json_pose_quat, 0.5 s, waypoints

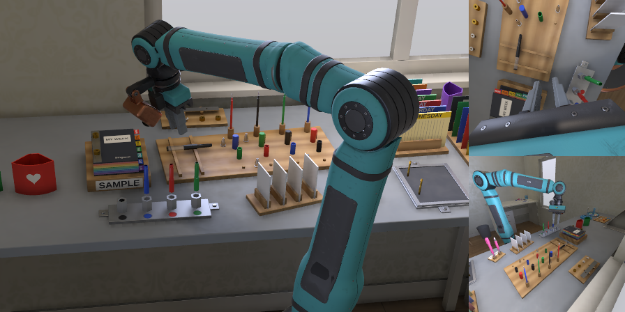R 346 351 158, 18 -16 -97, -66 -75 1, 23. Camera -1189 -23 1047, 84 13 -52, 17 -98 3
{"arm": {"position": [0.346, 0.351, 0.158], "rotation": [0.045, 0.930, -0.347, 0.114], "gripper": 0.023}}

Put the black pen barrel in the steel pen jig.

{"arm": {"position": [0.461, 0.331, 0.113], "rotation": [-0.065, 0.853, -0.503, -0.120]}}
